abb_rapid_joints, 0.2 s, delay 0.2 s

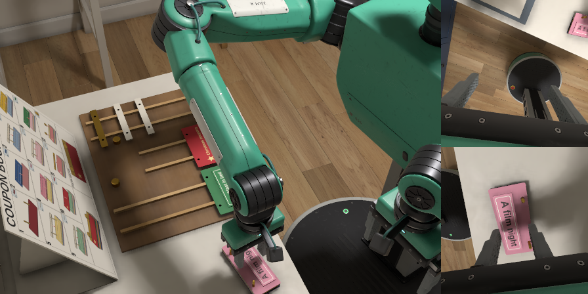R joints 106 9 -108 96 -75 74 -5, 523 58 49, 0 -1 -100, 100 -3 0, 44. L joints 111 63 -79 127 -64 107 -111, 401 280 233, 0 0 -100, 0 -100 0, 110. Torso joints 554. Base. Camera 905 539 1059, -36 -56 -75, -84 54 0
T_ROB_R: MoveAbsJ [106.2,8.9,-108.0,96.2,-75.4,73.8,-5.3], vmax, fine, tool0;
T_ROB_R: g_MoveTo 43.6;
T_ROB_L: MoveAbsJ [110.5,63.4,-78.9,127.3,-64.0,107.1,-111.2], vmax, fine, tool0;
T_ROB_L: g_MoveTo 110.0;
Set_torso [553.7];
Set_base [0.0,0.0,0.0];

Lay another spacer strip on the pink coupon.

T_ROB_R: MoveAbsJ [109.3,18.2,-108.8,103.6,-74.8,74.4,-6.0], vmax, fine, tool0;
T_ROB_R: g_MoveTo 29.8;
T_ROB_L: MoveAbsJ [110.4,63.4,-78.9,127.4,-64.1,107.0,-111.1], vmax, fine, tool0;
Set_torso [554.9];
